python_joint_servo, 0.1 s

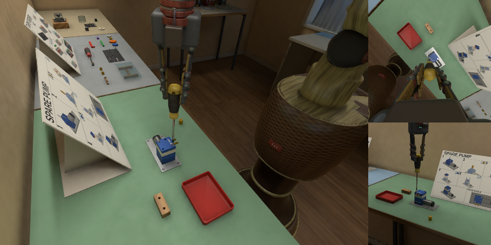R joints 11 11 26 81 -1 62 -63, 620 -116 271, -1 -1 -100, 79 -61 0, 31. Torso joints 257. Camera 835 240 533, -44 -62 -66, -85 53 6
arm.servo_j([0.192, 0.201, 0.453, 1.408, -0.013, 1.085, -1.098])
arm.gripper.move(0.031)
torso.move(0.257)

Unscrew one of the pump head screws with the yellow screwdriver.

arm.servo_j([0.194, 0.203, 0.452, 1.407, -0.008, 1.087, -0.545])
arm.gripper.move(0.000)
